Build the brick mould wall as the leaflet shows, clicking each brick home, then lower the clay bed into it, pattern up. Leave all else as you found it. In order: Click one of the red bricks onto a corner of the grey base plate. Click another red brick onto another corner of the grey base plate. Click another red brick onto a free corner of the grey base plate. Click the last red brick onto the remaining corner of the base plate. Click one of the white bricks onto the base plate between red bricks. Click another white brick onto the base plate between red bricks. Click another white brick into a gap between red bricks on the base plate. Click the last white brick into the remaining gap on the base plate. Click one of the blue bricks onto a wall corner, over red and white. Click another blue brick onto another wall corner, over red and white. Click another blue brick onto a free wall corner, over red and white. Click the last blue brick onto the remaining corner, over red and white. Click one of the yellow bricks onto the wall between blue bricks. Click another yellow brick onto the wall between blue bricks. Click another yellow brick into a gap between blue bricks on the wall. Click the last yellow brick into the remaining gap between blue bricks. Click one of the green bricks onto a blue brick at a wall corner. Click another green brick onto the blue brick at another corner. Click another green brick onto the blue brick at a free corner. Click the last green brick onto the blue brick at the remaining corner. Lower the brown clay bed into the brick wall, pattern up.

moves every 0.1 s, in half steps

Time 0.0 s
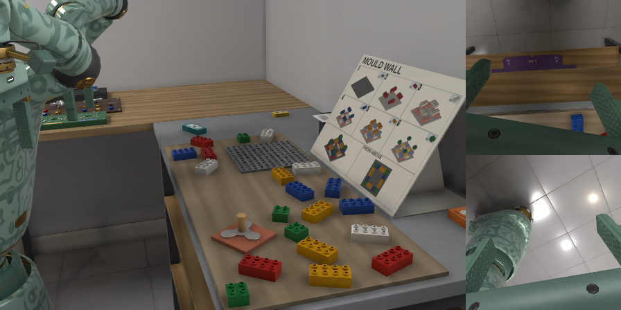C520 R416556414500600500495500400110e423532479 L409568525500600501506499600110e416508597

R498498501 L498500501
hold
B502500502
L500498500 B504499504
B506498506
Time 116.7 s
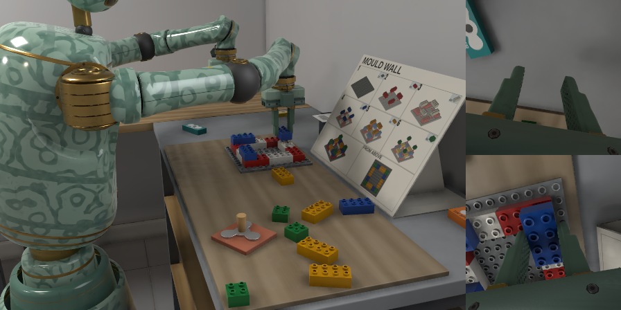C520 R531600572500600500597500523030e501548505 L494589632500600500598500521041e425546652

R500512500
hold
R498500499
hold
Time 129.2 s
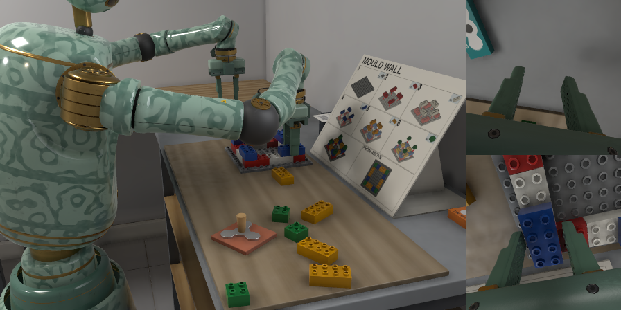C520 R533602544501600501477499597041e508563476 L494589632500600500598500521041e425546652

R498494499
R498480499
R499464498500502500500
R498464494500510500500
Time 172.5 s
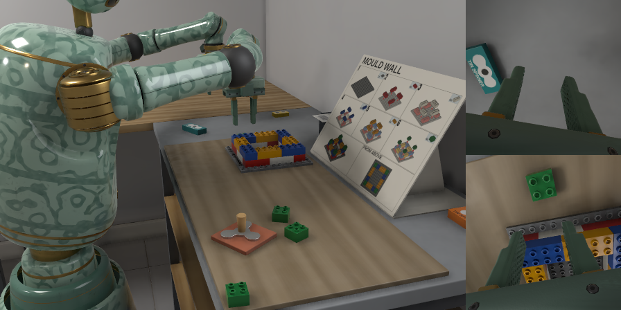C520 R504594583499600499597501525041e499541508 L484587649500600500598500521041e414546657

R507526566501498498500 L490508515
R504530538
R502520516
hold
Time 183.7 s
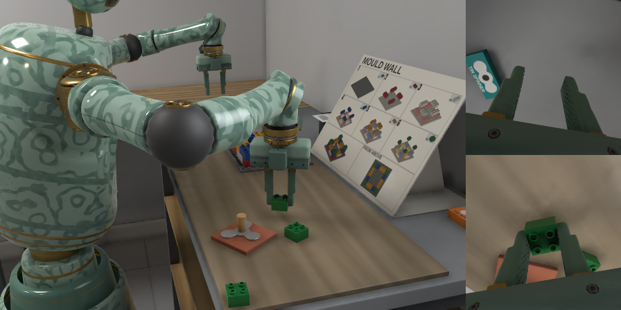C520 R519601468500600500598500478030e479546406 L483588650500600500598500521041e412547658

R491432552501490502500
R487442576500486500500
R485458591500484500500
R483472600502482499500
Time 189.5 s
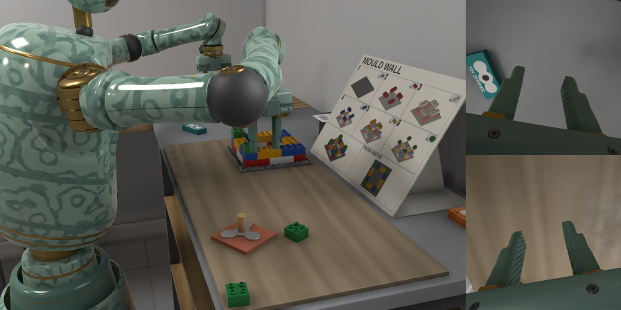C520 R514586499500600501593499536041e498540427 L483588650500600500598500521041e412547658

R521500383498478501500
R519502385498476501500
R519504385498478501500
R521506383498480501500
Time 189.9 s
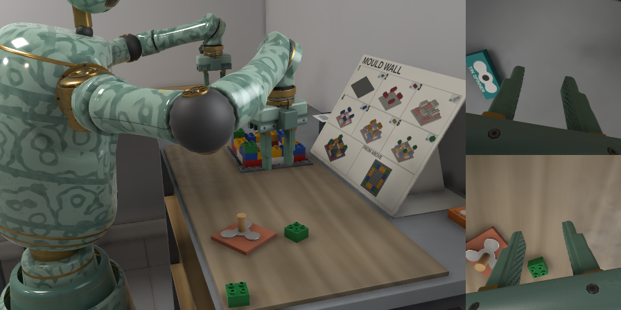C520 R520586475500600500586500551041e484544411 L483588650500600500598500521041e412547658

R519512385500484500500
R517524394500486500500
R517540407498490501500
R513548432498494499500
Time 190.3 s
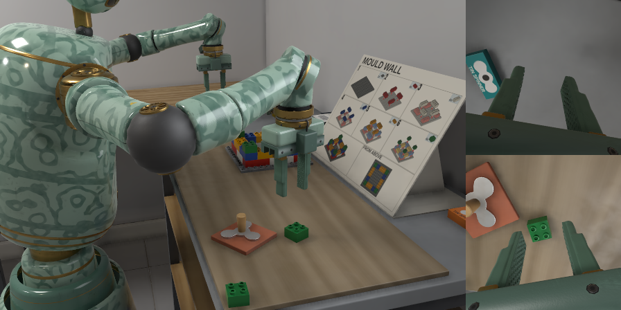C520 R524591452499600501580500560041e472546402 L483588650500600500598500521041e412547658

R506546461498496499500
R500532485
R499516496
hold
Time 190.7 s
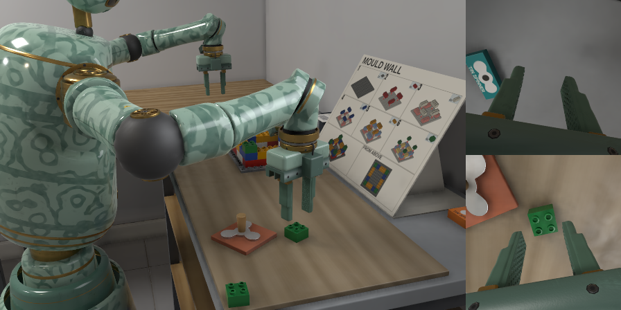C520 R525599447500600500579500561041e469547400 L483588650500600500598500521041e412547658

hold
hold
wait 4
R499516502500498500500
R497532505
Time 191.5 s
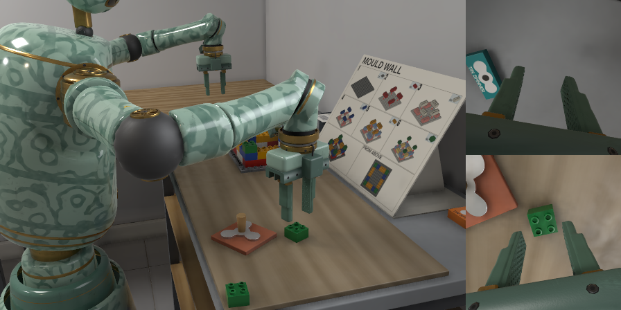C520 R525600448500600500579500561041e469548400 L483588650500600500598500521041e412547658

R497538503500498500500
R498532501
R499524498
R499514498
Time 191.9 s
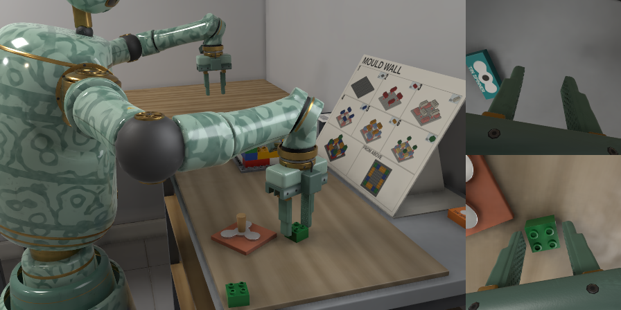C520 R525607448500600500578500562041e469549400 L483588650500600500598500521041e412547658

R498508501
hold
hold
hold
R500498500500500500460
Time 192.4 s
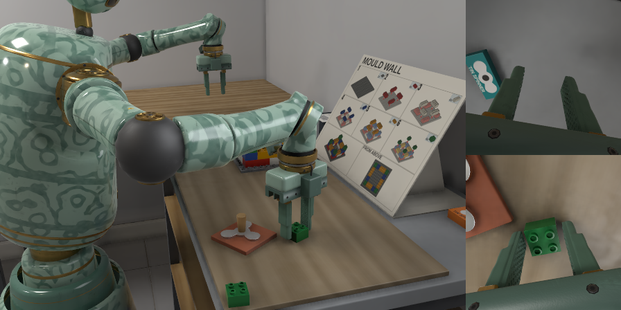C520 R525608448500600500578500562041e469549400 L483588650500600500598500521041e412547658

hold
hold
hold
R499488498
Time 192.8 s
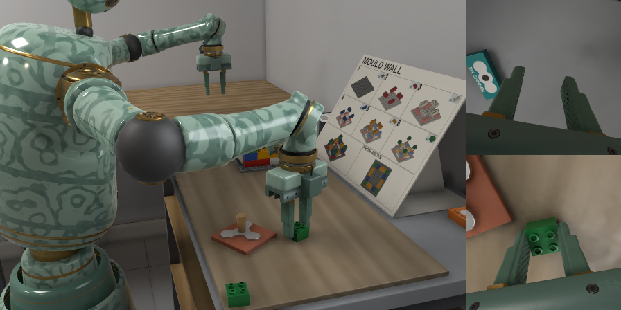C520 R525608448500600500578500562030e469549400 L483588650500600500598500521041e412547658

R500470500
R501448510
R503430526500502500500
R508430552500504500500
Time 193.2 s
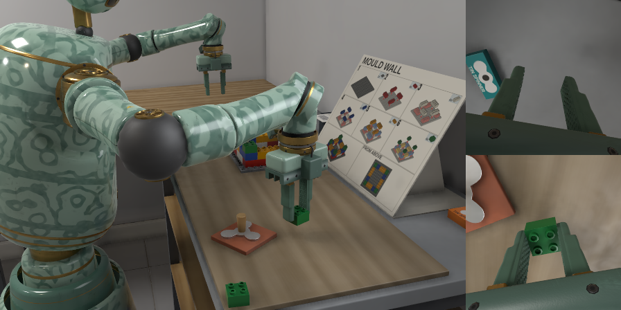C520 R525598450500600500579500562030e471548401 L483588650500600500598500521041e412547658

R510444578500506500500e557486537
R514462598501508502500
R515476604500510500500
R516488606500512500500
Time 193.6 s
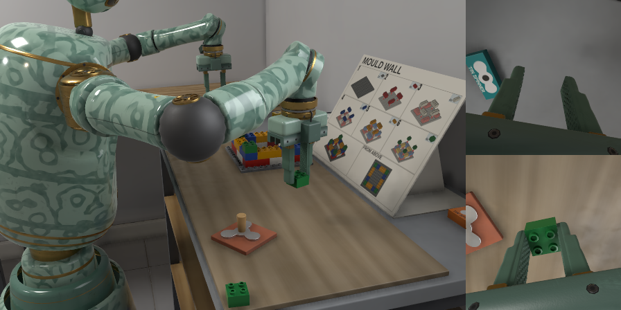C520 R528589469500600499582500557030e485545411 L483588650500600500598500521041e412547657

R516494607502516499500
R514498608502518499500
R514500608502520499500
R516500607501520498500
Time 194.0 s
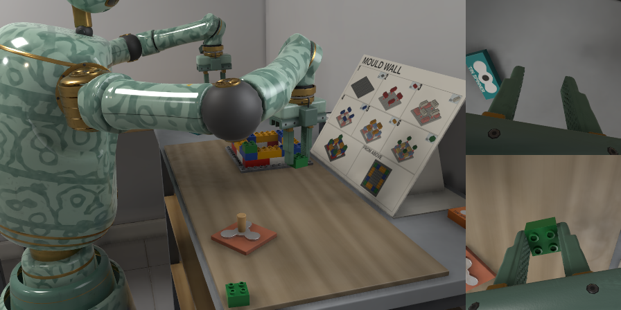C520 R530589492499600500589501546030e498543428 L483588650500600500598500521041e412547657

R517500609501520498500
R516500607502520499500
R516498607502518499500
R516500607501516498500
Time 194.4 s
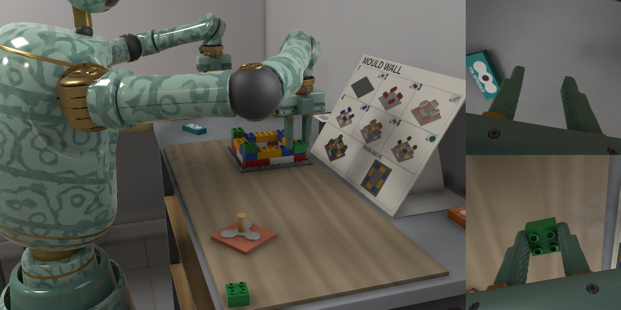C520 R534589516499600500594501533030e507541448 L483588650500600500598500521041e412547657

R516502607501514498500
R515506602501510498500
R514512593502508499500
R512518576502506499500
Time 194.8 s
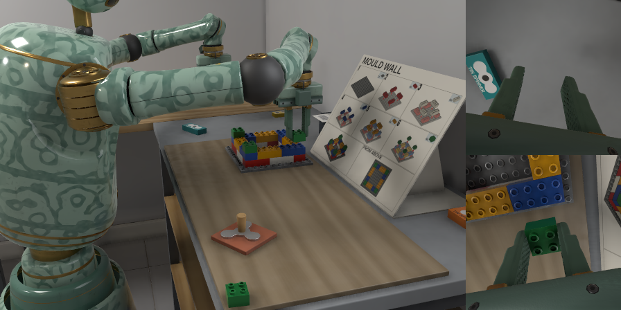C520 R536590538500600500597501525030e510540470 L483588650500600500598500521041e412547657

R509522549501504498500
R505518526
R503508510
R501500502500500500500
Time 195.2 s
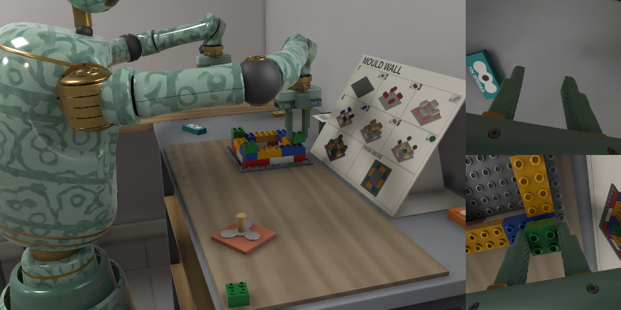C520 R537594545500600500597500523030e509543477 L483588650500600500598500521041e412547657

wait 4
R499500498
hold
hold
hold
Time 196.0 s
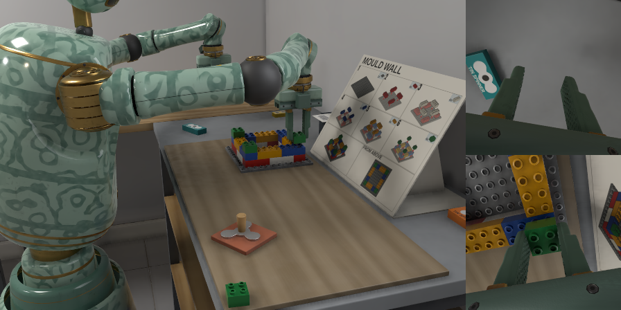C520 R537594545500600500597500523030e509543477 L483588650500600500598500521041e412547658

R499506498
R500514500
R498512501
hold
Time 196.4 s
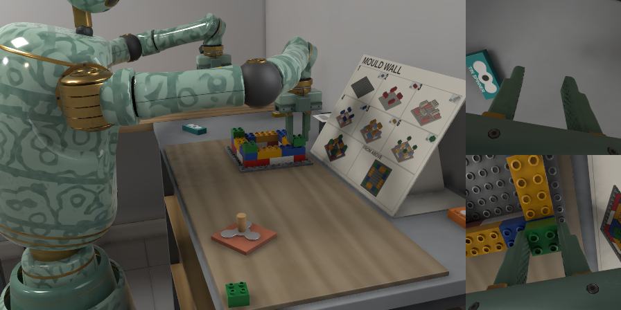C520 R537596545500600500597500523030e509544477 L483588650500600500598500521041e412547657

R498502499
R497500497
R499500496
hold
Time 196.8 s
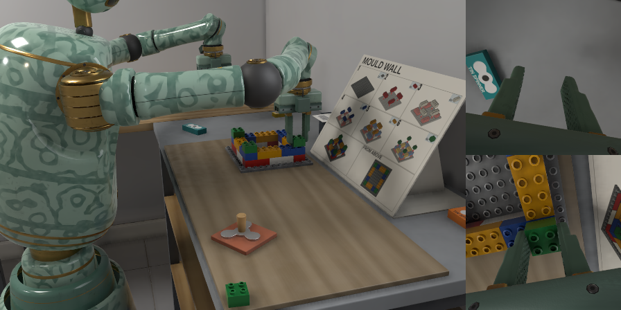C520 R537596545500600500597500523030e509544477 L483588650500600500598500521041e412547657

R502500499
hold
R502502499
R499504498
R499508498
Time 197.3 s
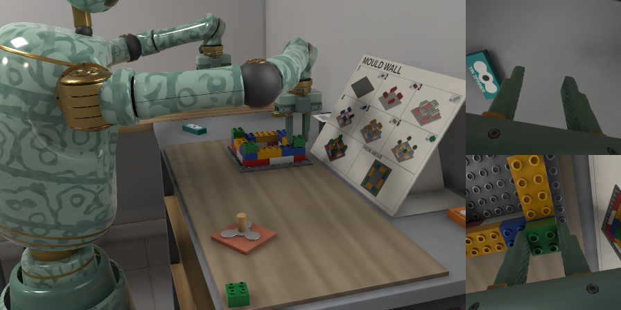C520 R537596545500600500597500523030e509544477 L483588650500600500598500521041e412547657

R499512498
R499520498
R499526498
R499524498
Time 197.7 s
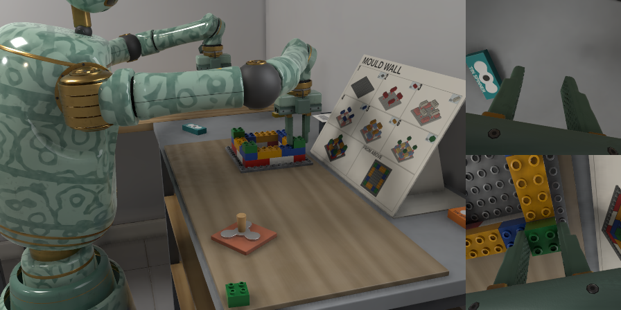C520 R537597545501600500597499523030e509545477 L483588650500600500598500521041e412547657

R499522498
R499514498
R499506498
R499504498
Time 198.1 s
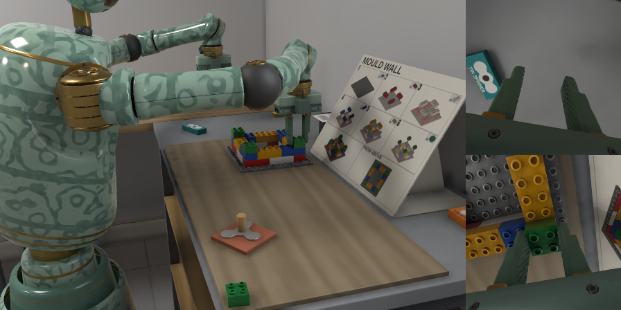C520 R537597545500600500597500523030e509545477 L483588650500600500598500521041e412547657

hold
hold
hold
R499504498500500500511
hold
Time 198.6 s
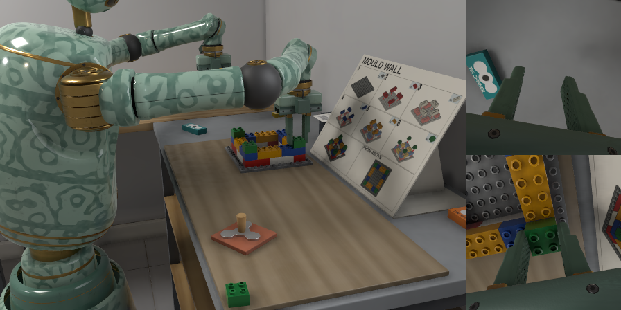C520 R537597545500600500597500523041e509545477 L483588650500600500598500521041e412547657

hold
hold
R498494501
R498476501
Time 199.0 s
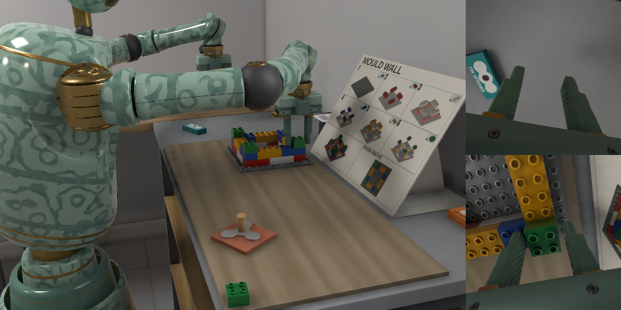C520 R537597545500600500597500523041e509545477 L483588650500600500598500521041e412547657

R497458495
R489452468
R481456435
R474470410
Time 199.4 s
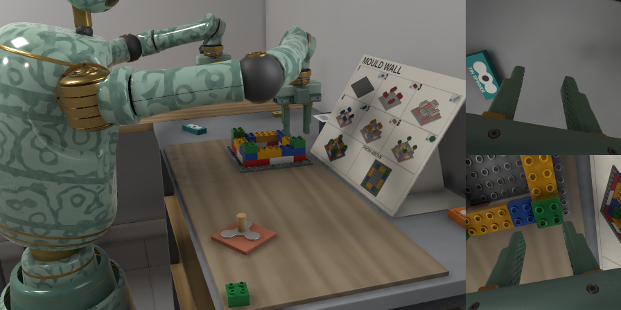C520 R536588538501600500597499523041e510540469 L483588650500600500598500521041e412547657

R468482397
R465492393499502502500
R465496391
R465500391
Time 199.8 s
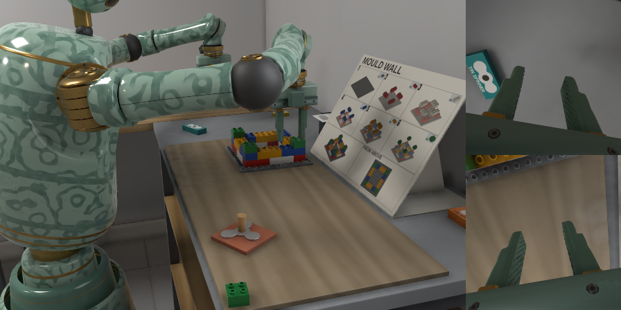C520 R529586516501600500598499522041e506538447 L483588650500600500598500521041e412547657

R466500389
R466500389499502502500
R464500389
R465500391501502502500
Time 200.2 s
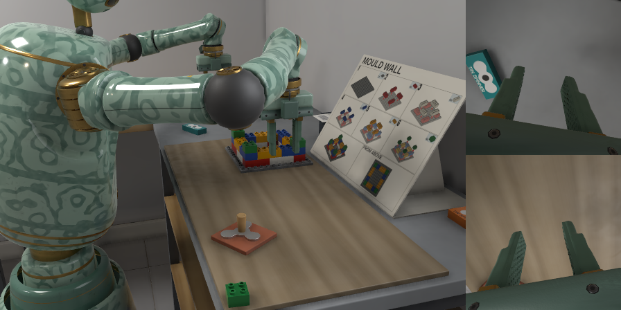C520 R523586493500600500598500521041e496540425 L483588650500600500598500521041e412547657

R465500391500502500500
R465500391498504501500
R465500391
R467500391499502502500
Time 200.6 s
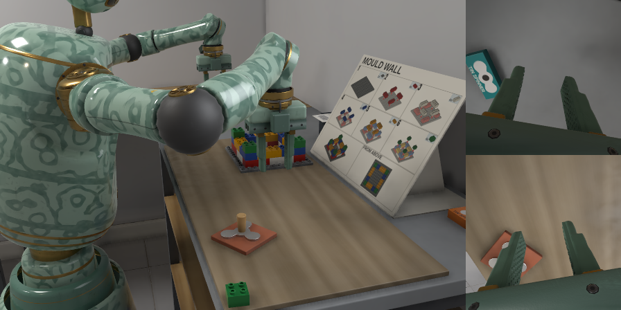C520 R517586470501600500598499519041e480543407 L483588650500600500598500521041e412547657

R467500391499502502500
R465500391498504501500
R464500389
R467500391500502500500
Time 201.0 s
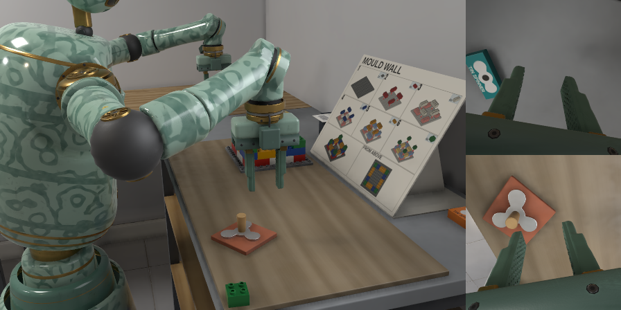C520 R510586447501600500599499517041e460547396 L483588650500600500598500521041e412547657

R466500389501502502500
R465502391e416526481
R465504391498502501500
R467512391
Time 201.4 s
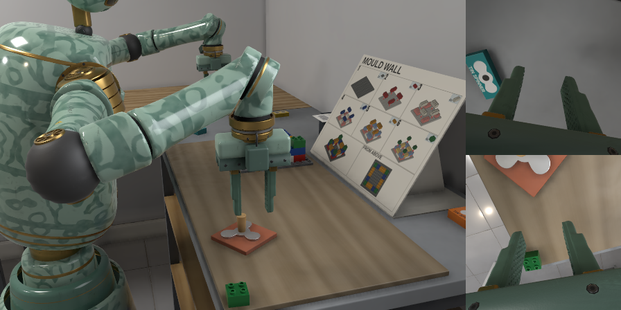C520 R504586424500600501599499516041e441551391 L483588650500600500598500521041e412546657

R467520393
R471534406e447534502
R476546426
R484548455500502500500
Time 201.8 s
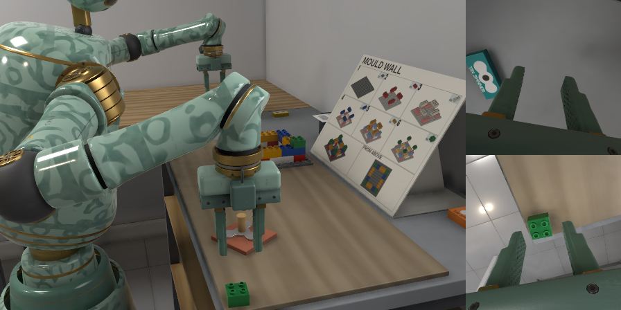C520 R499593405500600500599500516041e429558391 L483588650500600500598500521041e412546657

R492542477
R498524492498500501500
hold
hold
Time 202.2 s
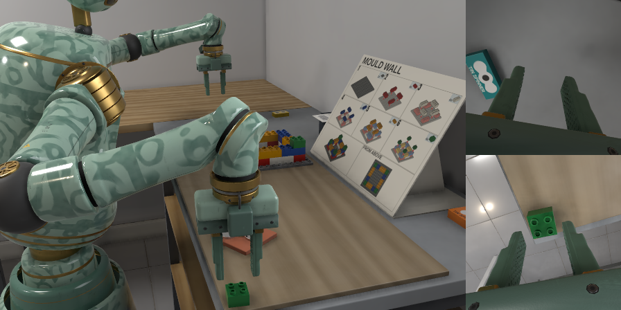C520 R498599402500600500599500515041e427561392 L483588650500600500598500521041e412546657

hold
hold
R498514499
R498530499e497522505
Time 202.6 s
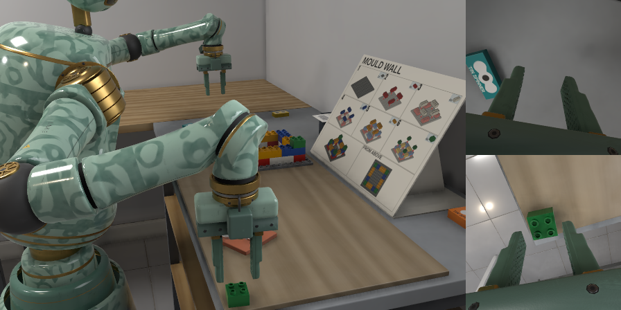C520 R498601402500600500599500515041e427562392 L483588650500600500598500521041e412546657

R498536499e493528506
R498532499
R498524501
R498516501
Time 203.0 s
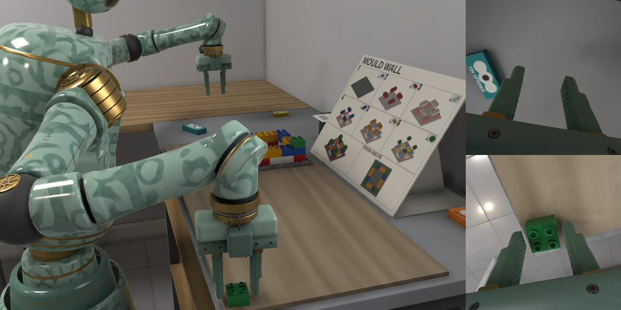C520 R497607401500600500599500515041e426566393 L483588650500600500598500521041e412547658

R500508500
R500502500
hold
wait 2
R500500500500500500460
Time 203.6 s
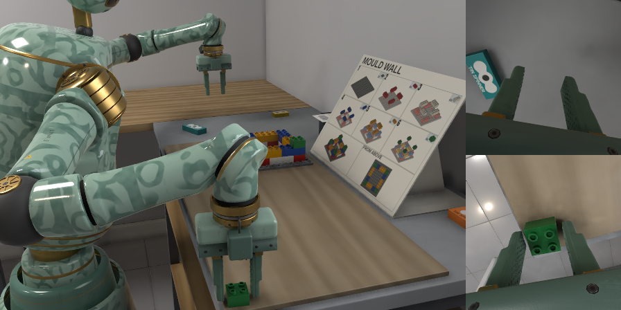C520 R497608402500600500599500515041e426566393 L483588650500600500598500521041e412547658

hold
hold
R498498499
R498494501
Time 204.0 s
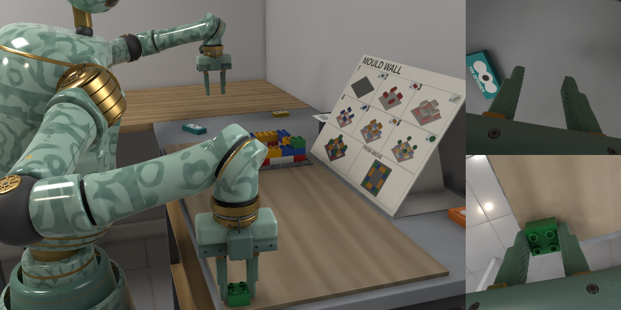C520 R497608401500600500599500515030e426566393 L483588650500600500598500521041e412547658

R499478502
R502458506
R505438519e514470492
R508426539e525460491 Le502498499
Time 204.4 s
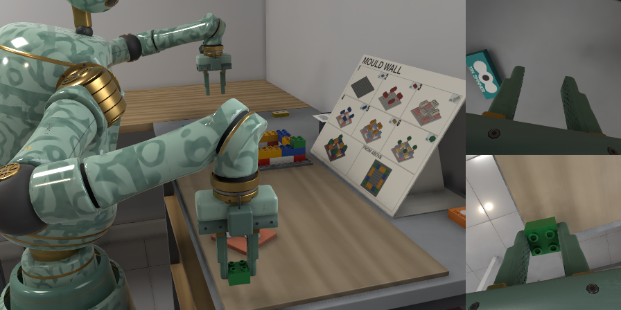C520 R498598405500600500599500515030e427562392 L483588650500600500598500521041e412547658

R513432565e535456493
R519448586
R522464598
R521480602502498499500
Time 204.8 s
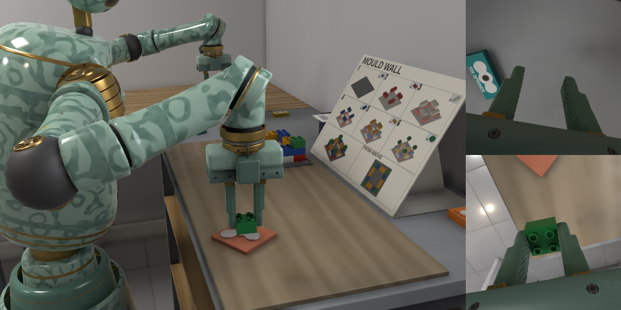C520 R502588423500600499599500515030e437553391 L483588650500600500598500521041e412546658

R520490606
R522496606
R522498608500498500500
R522500608
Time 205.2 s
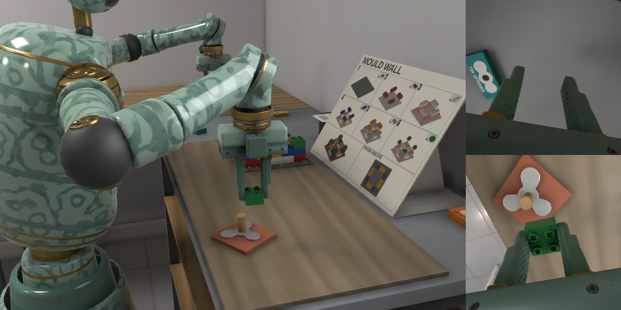C520 R506587446500600499599500517030e453547394 L483588650500600500598500521041e412546658

R522500608
R522498608502498499500
R524498605e594478550
R524500607502498499500
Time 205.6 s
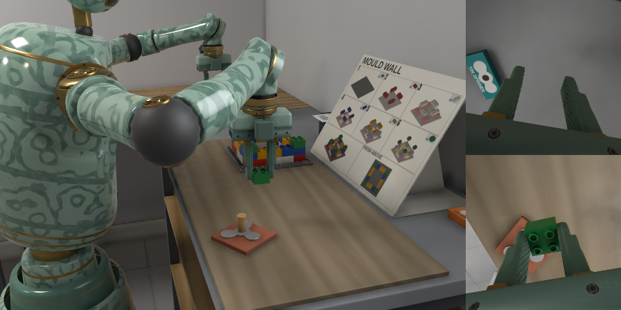C520 R510587469500600499598501518030e474544403 L483588650500600500598500521041e412546657

R524498605501498498500
R522500606
R524498607501498498500
R524498607
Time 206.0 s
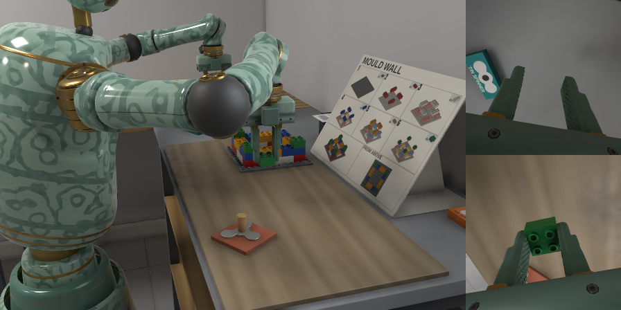C520 R514587492500600500598500519030e492540419 L483588650500600500598500521041e412546657

R524498607502498499500
R524498607
R524498605501498498500
R524500605
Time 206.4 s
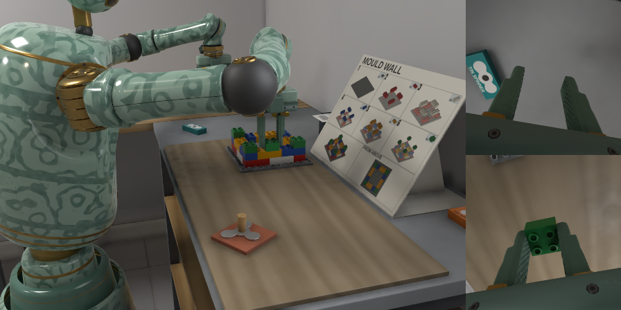C520 R518587514500600500598500521030e504537440 L483588650500600500598500521041e412546657

R524500607501498498500
R524498607
R524498605
R526498605501498498500
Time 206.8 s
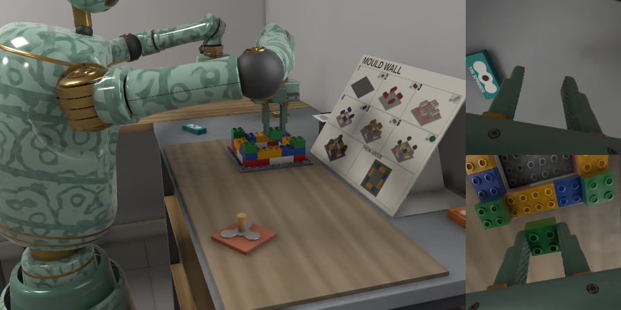C520 R522587537499600500598501522030e509537463 L483588650500600500598500521041e412546657

R526498607
R526498607
R526502605
R526504605
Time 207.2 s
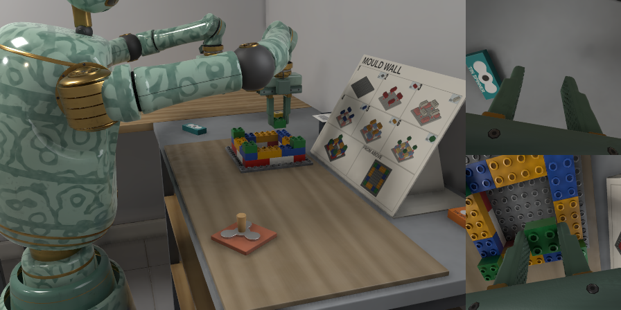C520 R527588560499600500597501522030e507538487 L483588650500600500598500521041e412546657

R525510595
R522516581
R514524552
R509526527
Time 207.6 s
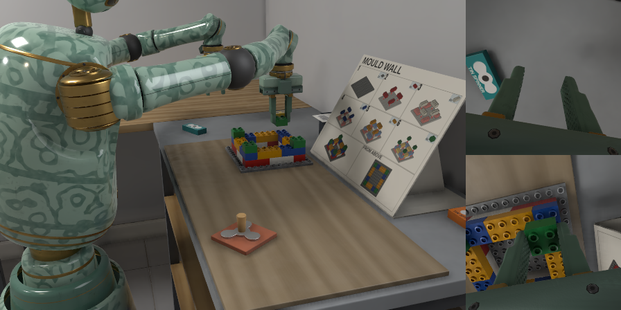C520 R529592575499600500597501522030e499541509 L483588650500600500598500521041e412546657

R508516506
R504504501
hold
hold
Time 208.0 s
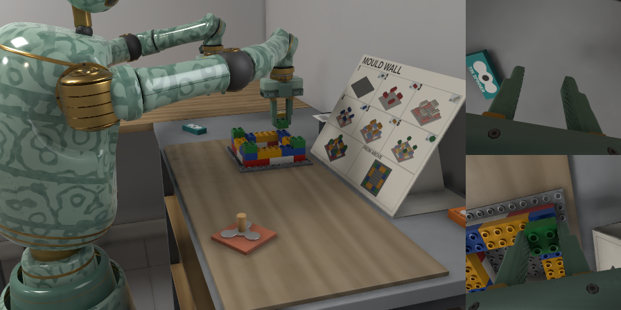C520 R530594576500600500597500522030e498543511 L483588650500600500598500521041e412546657

R501508498
R504516499
R502514499
R498506501
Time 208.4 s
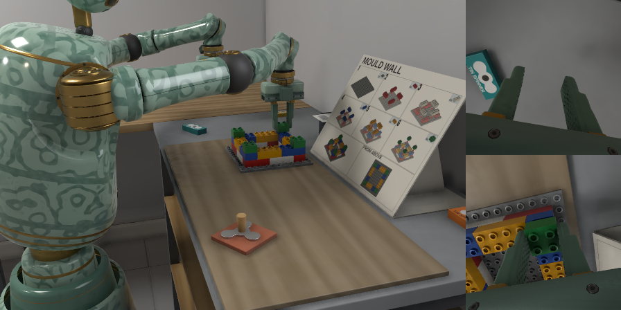C520 R530596576500600500597500522030e498544511 L483588650500600500598500521041e412546657

R496500499
R497500497
R499500496
R501500496
